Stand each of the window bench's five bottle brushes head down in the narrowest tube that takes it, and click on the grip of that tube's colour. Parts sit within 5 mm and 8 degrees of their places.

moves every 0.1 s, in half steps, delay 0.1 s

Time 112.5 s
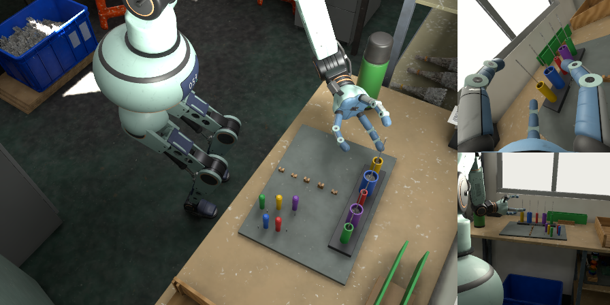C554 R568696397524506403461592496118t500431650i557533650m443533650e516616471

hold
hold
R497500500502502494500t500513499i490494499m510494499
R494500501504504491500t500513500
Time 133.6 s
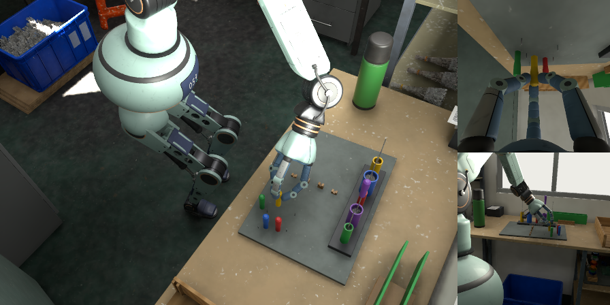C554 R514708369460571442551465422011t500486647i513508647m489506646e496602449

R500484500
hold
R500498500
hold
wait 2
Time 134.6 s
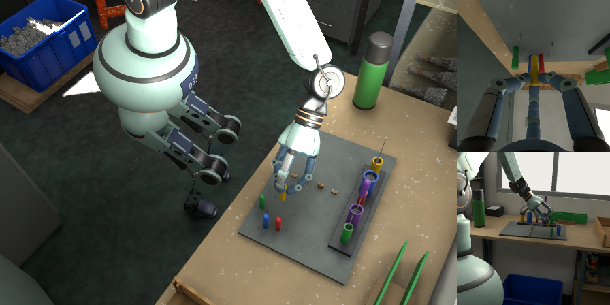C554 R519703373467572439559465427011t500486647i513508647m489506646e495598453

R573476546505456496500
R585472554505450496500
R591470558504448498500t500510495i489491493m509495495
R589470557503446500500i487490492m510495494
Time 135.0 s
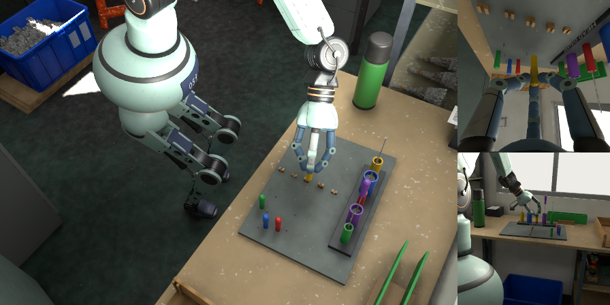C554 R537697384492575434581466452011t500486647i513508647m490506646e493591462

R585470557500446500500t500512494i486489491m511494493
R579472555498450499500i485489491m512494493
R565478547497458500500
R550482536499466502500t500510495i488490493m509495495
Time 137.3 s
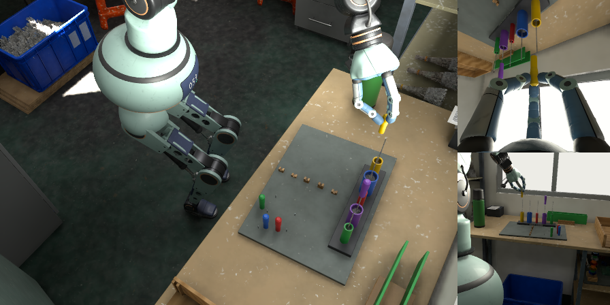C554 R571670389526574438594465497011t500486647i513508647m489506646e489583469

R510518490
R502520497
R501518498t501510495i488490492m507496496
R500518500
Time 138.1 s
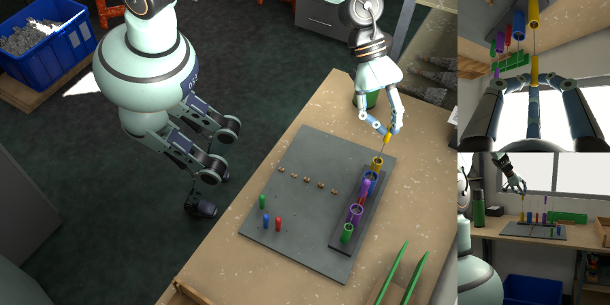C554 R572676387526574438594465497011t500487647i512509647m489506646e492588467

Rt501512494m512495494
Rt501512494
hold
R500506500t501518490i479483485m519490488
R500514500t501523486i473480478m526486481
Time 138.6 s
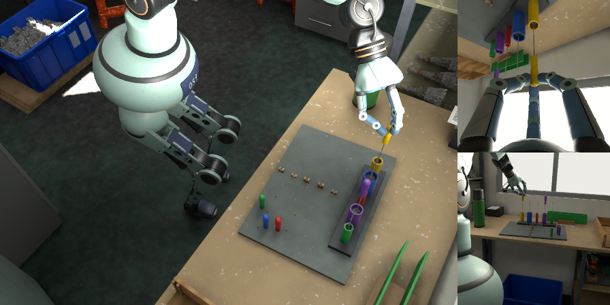C554 R573676387526574438594465497011t500487647i512508647m490506646e493588467

R500522500t501524485i472479477
R500526500t501521487i475481480m522488484
R502526501t501517491i480483485m517492489
R500528500t501518490i478481483m520489486
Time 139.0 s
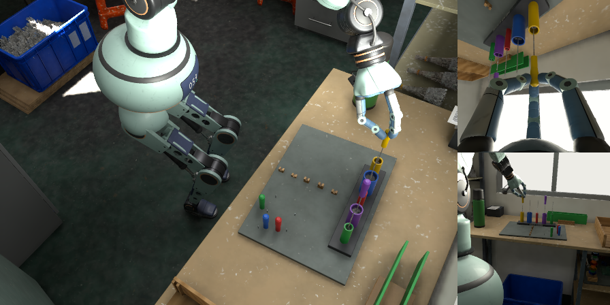C554 R573680387526574438594465497010t500488646i512509646m490506646e494589466

R501528498t500520489i474483481m525485481
Rt500521487i473481478m527483478
hold
hold
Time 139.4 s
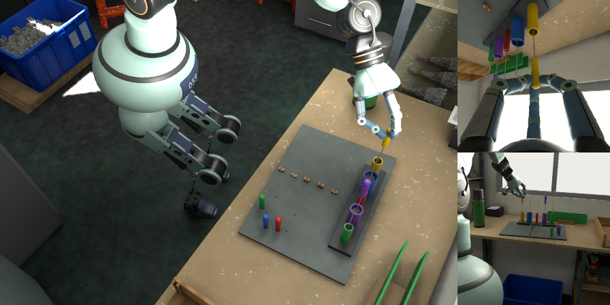C554 R573680388526573437593464498010t500490645i510512646m489508646e494590466

Rt500519489i474478479
hold
hold
hold
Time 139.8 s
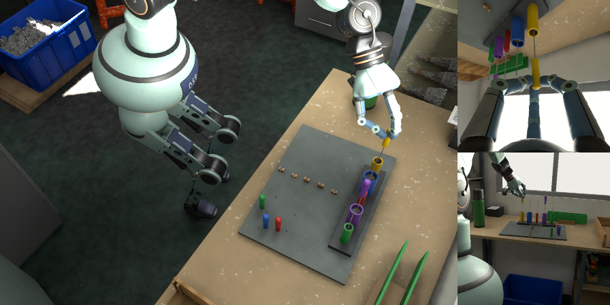C554 R573681388526574438593465498010t500491644i509513646m489508646e494590466

hold
R501522496
hold
R501518496
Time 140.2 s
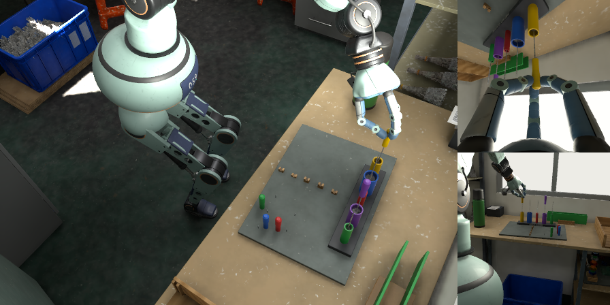C554 R573681388526574438593465498010t500492644i509514646m488508646e494590466

R501510498
R502502497
R502496497
R500494497
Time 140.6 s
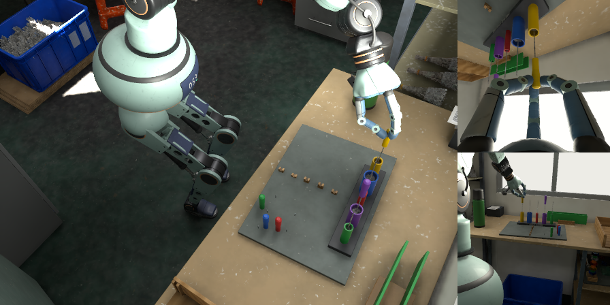C554 R573680387526574438594465497010t500491644i510513646m489507646e494589466

Rt500518489i475479480m526485481
Rt500514493i480484486m519489488
Rt500514492
hold
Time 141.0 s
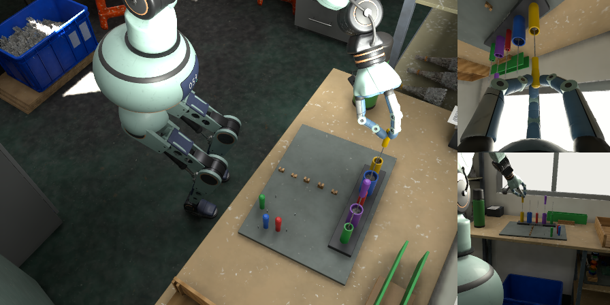C554 R572680387525574438594465497010t500490645i510512647m489507646e494589466

hold
R501502498
R500504500
R500504500
hold
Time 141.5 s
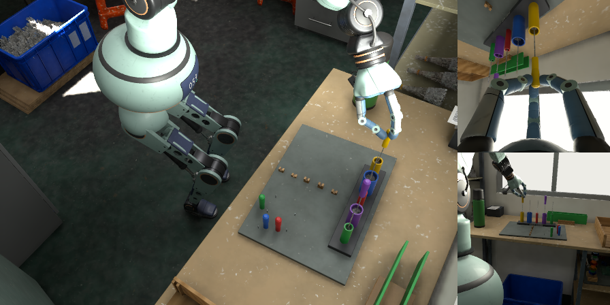C554 R572680387525574438594465497010t500490645i510512647m489507646e494589466

hold
Rt500508496i489492494m510494495
Rt500499500i499500500m501500500
Rt500498500i502501500m498501500
Rt500496500i504502499m497502499
Rt500489500i509503499m492504499
Rt500487501i510501500m492505500
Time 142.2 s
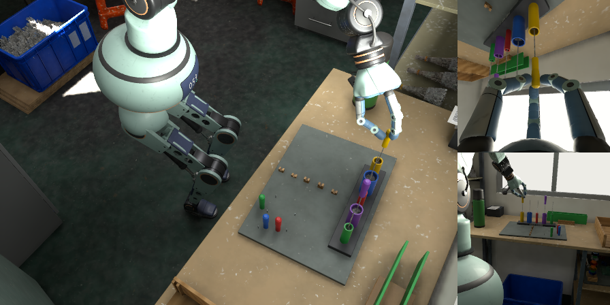C554 R573680387526574438594465497020t500484645i514514646m485509646e494589466

Rt500491501i507499500m494503500
Rt500497501i503498500m498501500
Ri500498500
hold
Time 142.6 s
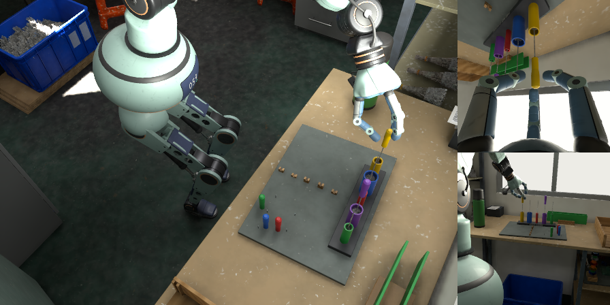C554 R573680387526574438594465497033t500476646i521514646m479512646e494589466

Ri500499500
hold
hold
hold
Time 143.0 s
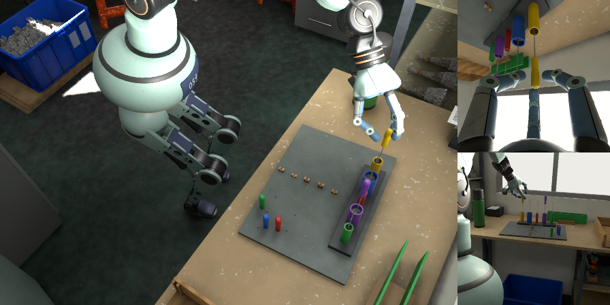C554 R573680387526574438594465497032t500476647i521512647m479512646e494589466

R497488510
R490476520
R474468528502506501500
R458474531504514501500
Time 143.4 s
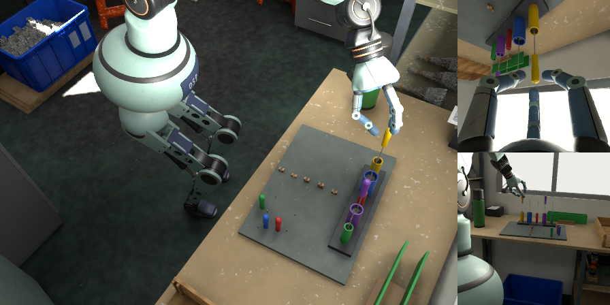C554 R571677390525574438594465497032t500476647i521512647m479512646e492587467

R435498515504528501500
R415526495505540504500
R401550480506548505500
R398560473505552504500
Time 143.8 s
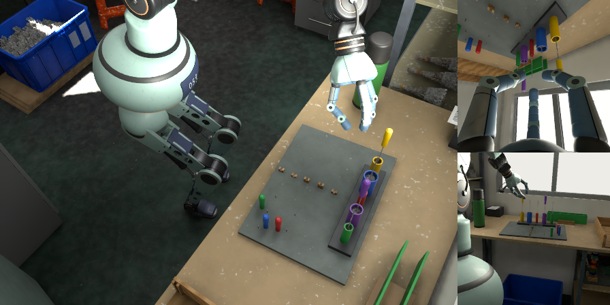C554 R552680391506577436589467469032t500476647i521512647m479512646e488583470

R396566469499556504500
R398568471498554506500
R398570471495554504500
R402566471493552503500
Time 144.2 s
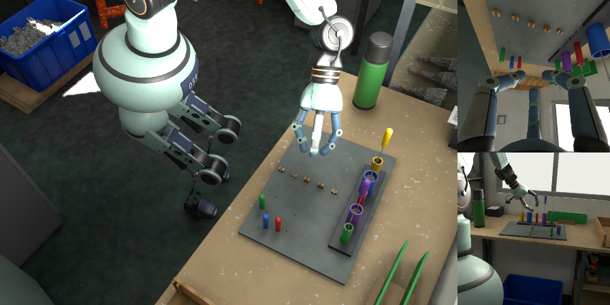C554 R531693386482576438574469440032t500476647i521512647m479512646e491587465

R414558475492546504500
R430546481492536504500
R452532488493526503500
R470520493496516499500
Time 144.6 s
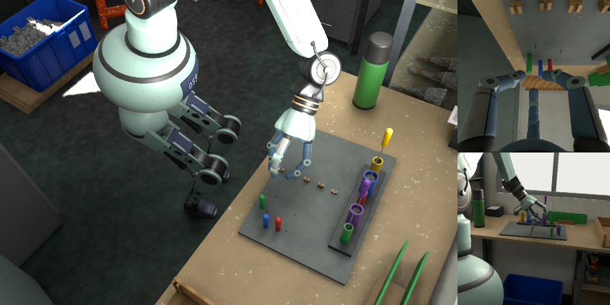C554 R513704381461572443552466422032t500476647i521512647m479512646e494595457

R484512495497510500500
R490506497
hold
R500500500500500500500
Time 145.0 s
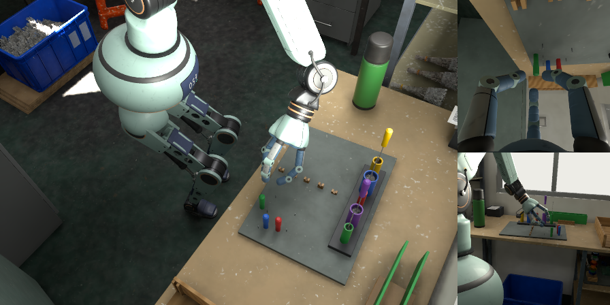C554 R509706380457571444547465419032t500476647i521512647m479512646e495597454

hold
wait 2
R495508489
R488518479
R482524470
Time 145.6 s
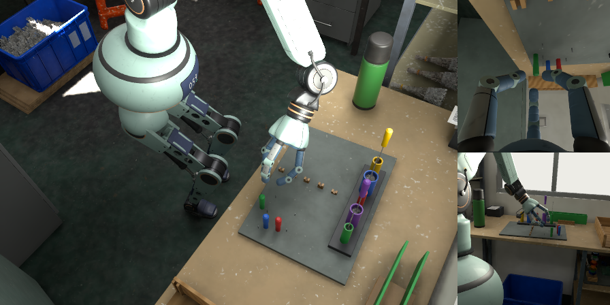C554 R509707379457571444547465419032t500476647i521512647m479512646e495598454

R480524466
R481520472
R487514481
R489508487
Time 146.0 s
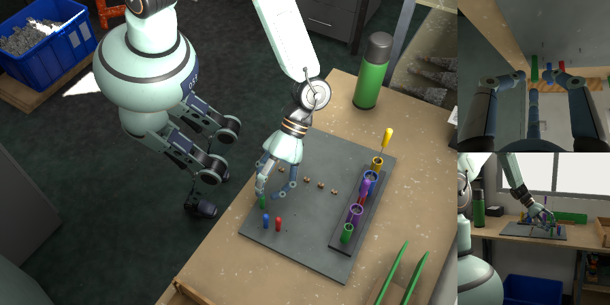C554 R505712372457571444547465419032t500476647i521512647m479512646e494602448

R494506491
R496504495
hold
hold
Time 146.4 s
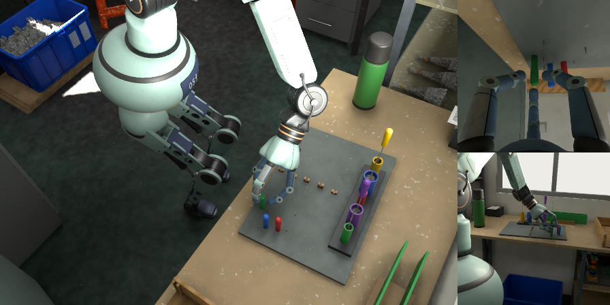C554 R504714370457571444547465419032t500476647i521512647m479512646e494603447

hold
Rt500505500i496497500m504498500
hold
Rt500505500i496497500
Rt500505500i495498500m504498500
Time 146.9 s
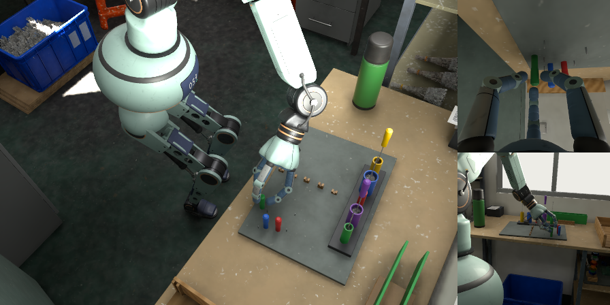C554 R504714370457571444547465419024t500481647i518510647m482510646e494603447

Rt500505500i496498500m504498500
Rt500505500i495498500m504498500
Rt500505500i495497500m504498500
Rt500500499i500499500m504498500
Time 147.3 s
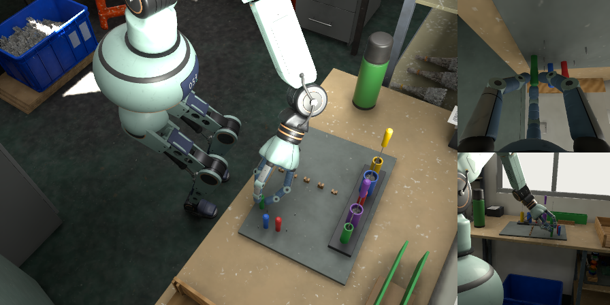C554 R504714370457571444547465419016t500485647i514509647m486508646e494603447

Rt500499499m504497500
Rt500504499i495496498m502499499
Rt500508497i490494495m506496496
Rt500510496i487493493m509495494
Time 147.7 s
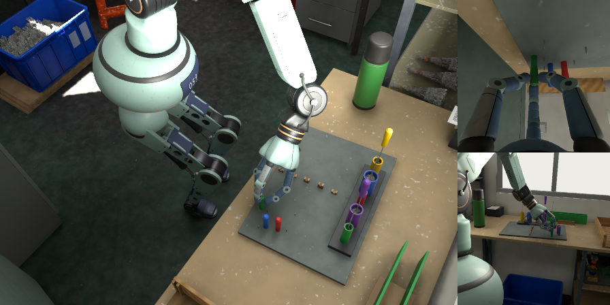C554 R504713370457571444547465419012t500486647i513508647m488507646e494603447

R500498500i488493494
R500492500
R500482500
R500474500m508496496
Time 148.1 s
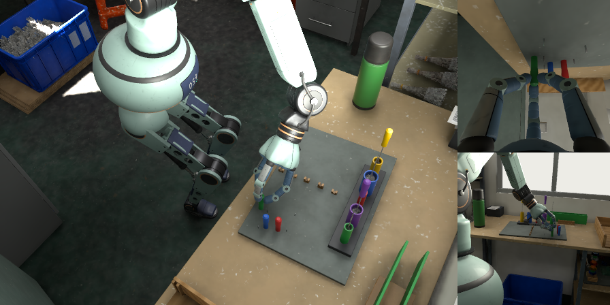C554 R504712371457571444547465419011t500487646i512508647m489506646e494601448

R500470500
R500470500
R500476500
R500484500
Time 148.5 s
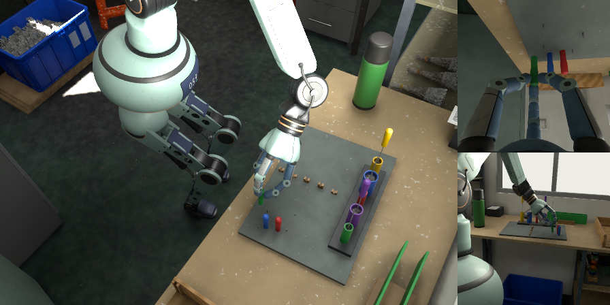C554 R504706371457571444547465419011t500487646i512508647m489506646e492598450

R500492500
hold
hold
R502500497504494501500
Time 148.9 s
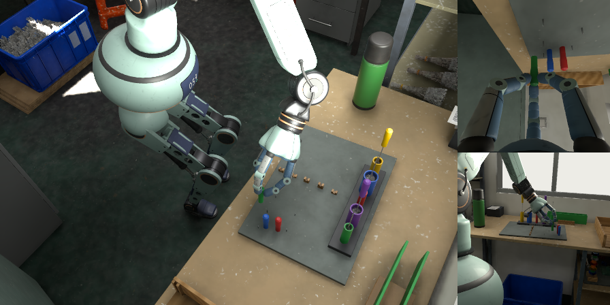C554 R504705371457571444547465419011t500487646i512508647m489506646e491597450

R508498496510488503500
R512496494519478504500
R517494493526466502500
R521492491530458502500
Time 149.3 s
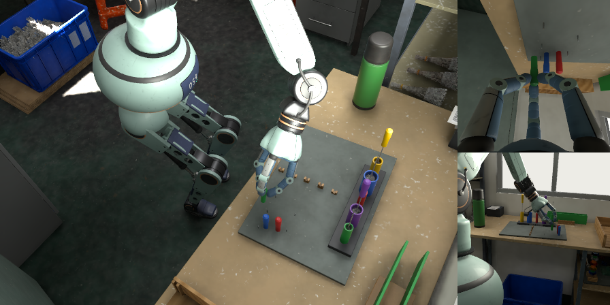C554 R506704370462576447558475423011t500487646i512508647m489506646e490596450

R525492489532454501500
R528492488528450498500
R525490489522450496500t500509496i489492494m507496497
R524488490519452494500
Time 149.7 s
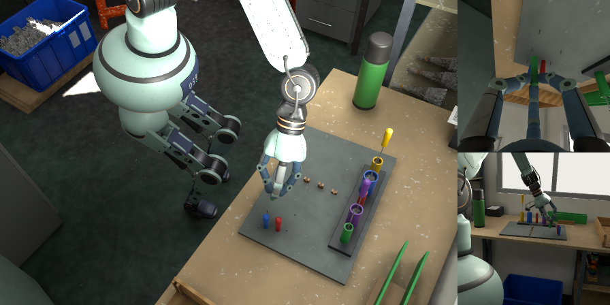C554 R513703367483588456584490447011t500487646i512508647m489507646e485592449

R525488489517452493500
R527488490513452492500
R527488490507454490500
R525486489504456488500
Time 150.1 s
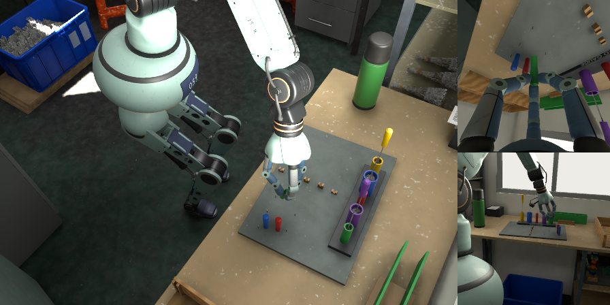C554 R520700366503593462597488479011t500487647i512508647m489507646e481590448

R525486489503460490500
R524486490499462487500
R524488490498462486500
R524486490495464486500t499510495i487491492m509496495
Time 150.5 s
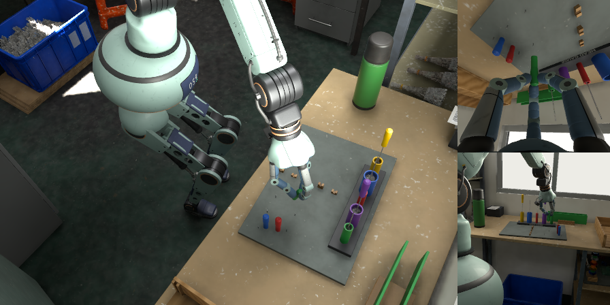C554 R525698364520592466598480504011t500487647i512508647m489507646e478590447

R524486490492466487500i489492493m507497496
R524484490489466487500t499509496
R523484489488468486500t499509496i489492494
R523484489486468485500t499509496
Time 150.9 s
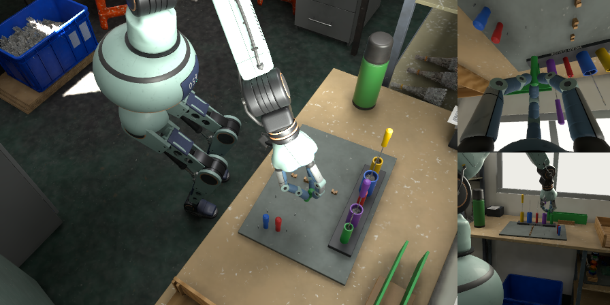C554 R531694361538587468591471530011t500487646i512508647m489507646e476589445

R523484492483470485500
R520486492485474487500
R516488492485478489500
R512490494489484492500
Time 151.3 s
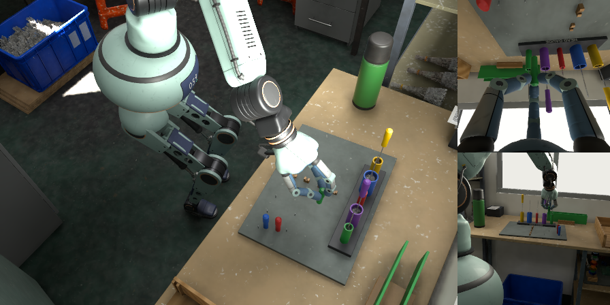C554 R536691359553578468579467551011t500487646i513508647m489507646e475590443

R507494497494490495500
R504498501497496498500
R503498500497498498500
hold
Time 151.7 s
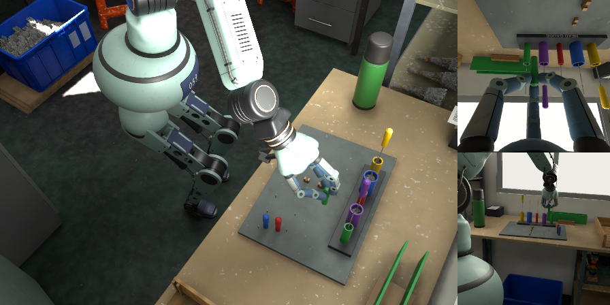C554 R538689359558575468575467558011t500487646i513508647m489507646e474590442

hold
hold
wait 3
R502486497
R505470494
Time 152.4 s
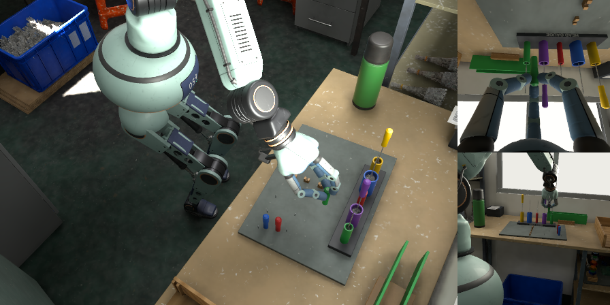C554 R538688359558574468574467558011t500487646i513508647m489507646e474590443

R513446485
R522428476503500500500t499509495i488493493m506496497
R532426466
R538436458503500500500
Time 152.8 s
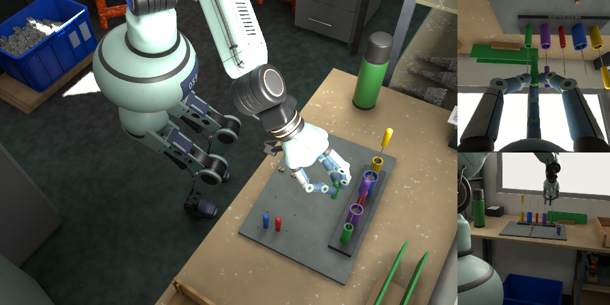C554 R541676355558575469574466558011t500488646i512509647m489507646e473588444

R537464460
R532488466
R520508480t499510496i488491493m509496496
R510518490t499509496i489491494m508497497
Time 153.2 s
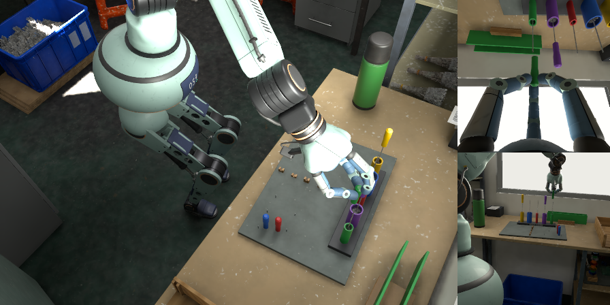C554 R549670347558575469574466557011t500488646i512509647m488507646e476594440

R504520498t499509496
R500518500t499508496
R500518500t499508496i488491493m507496496
R500518500
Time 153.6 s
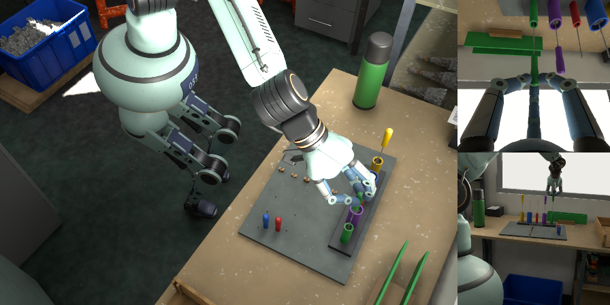C554 R549674346559575469574466557011t500488646i512509647m489508646e477596438

R500512500
hold
hold
hold
R500508500t499513493i483488489m512493493
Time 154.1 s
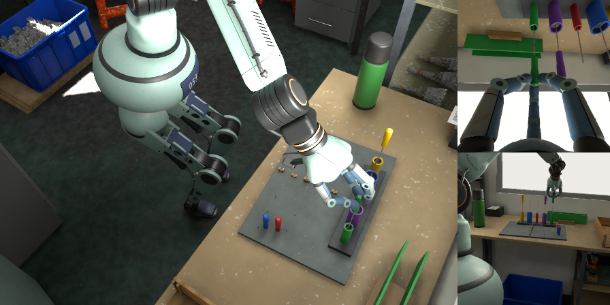C554 R549676346559575469574466558011t500488646i512509647m489507646e477597437

R500520500t499517491i478486485m517490490
R500526500t499517490i478485484m518490489
R500528500t499517490
R502526501t499517490i477484483m519490488
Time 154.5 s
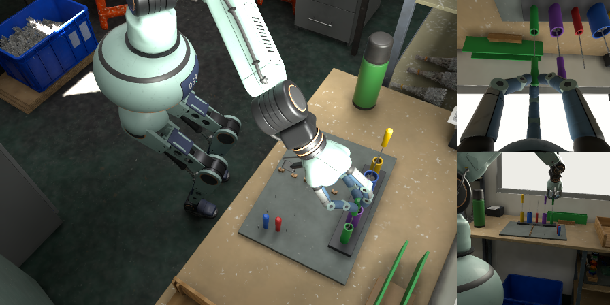C554 R549680346559575469574466558010t500489646i511509647m489507646e477598436

R502528501t499519489i476482481m523487485
R500528500503500502500t500520489i474481480m526484481
R500528500t500520488i473479478m527483479
hold
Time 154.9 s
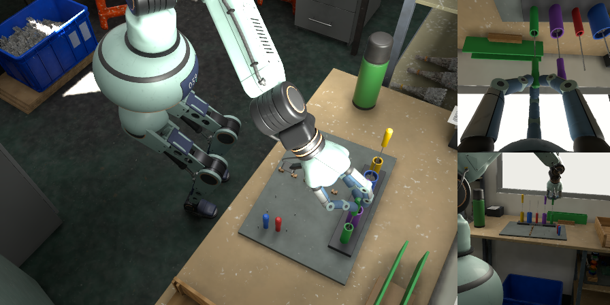C554 R549680346559574468574466558010t500491645i509512646m488509646e477598436

hold
hold
hold
R503522500503500500500
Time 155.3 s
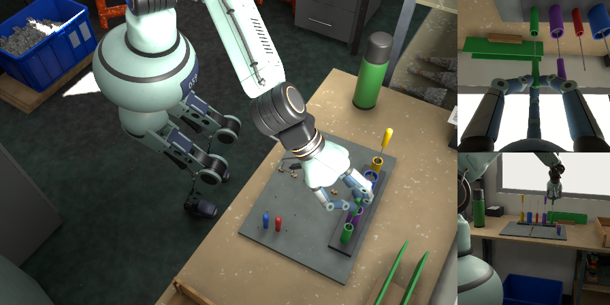C554 R549680346559574468574466558010t500491645i509512646m487509646e477598436

R503516500500500497500
R500508500499500494500
R500500500499498492500
R500498500
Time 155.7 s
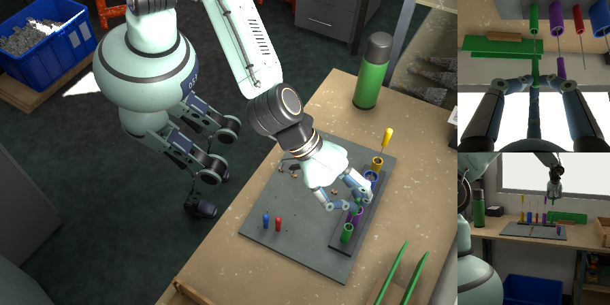C554 R549680346563571468572463558010t500491645i510511647m488508645e477597436

R500496500498500496500
R500496500
R500496500i472480477m526484481
hold
